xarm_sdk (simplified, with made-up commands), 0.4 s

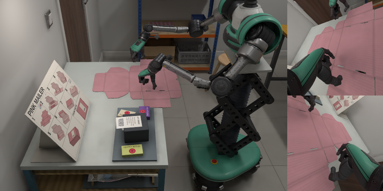R 606 -193 36, -1 2 -100, 72 69 1, 29, tips 16 17 107, 16 78 108, 6 44 75, -10 40 66, -21 39 60. L 541 112 42, -7 5 -100, -69 72 9, 44, tips 15 -6 120, 15 -88 122, 6 -44 75, -10 -40 66, -22 -39 60. Base. Camera 575 1402 901, 0 -81 -58, -100 0 0
right.set_servo_cartesian([605.7, -192.9, 35.9, 179.7, -1.0, 134.0])
right.set_gripper_position(255)
right.move_thumb(16.1, 16.8, 106.8)
right.move_index(15.9, 77.5, 108.1)
right.move_middle(6.0, 43.8, 74.6)
right.move_ring(-10.1, 40.0, 66.3)
right.move_little(-21.4, 38.9, 60.0)
left.set_servo_cartesian([541.5, 112.4, 41.9, 175.1, -0.8, -136.1])
left.set_gripper_position(393)
left.move_thumb(15.0, -6.4, 120.2)
left.move_index(14.7, -88.1, 122.1)
left.move_middle(6.1, -43.5, 74.6)
left.move_ring(-9.9, -40.2, 65.8)
left.move_little(-21.6, -39.1, 59.6)
base.move(0.0, 0.0, 0.0)

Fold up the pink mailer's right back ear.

right.set_servo_cartesian([619.2, -184.6, 35.5, 176.2, 0.8, 150.5])
right.set_gripper_position(259)
right.move_thumb(16.1, 16.9, 107.2)
right.move_index(15.4, 78.2, 107.8)
right.move_middle(6.0, 43.8, 74.7)
right.move_ring(-9.8, 40.1, 66.2)
right.move_little(-21.0, 38.9, 60.2)
left.set_servo_cartesian([533.5, 77.4, 44.7, 176.9, -0.6, -154.0])
left.set_gripper_position(453)
left.move_thumb(16.8, -0.9, 124.6)
left.move_index(14.6, -92.8, 124.9)
left.move_middle(6.1, -43.3, 74.1)
left.move_ring(-10.0, -40.2, 65.8)
left.move_little(-20.9, -39.1, 59.0)
base.move(-0.1, 0.0, 0.0)
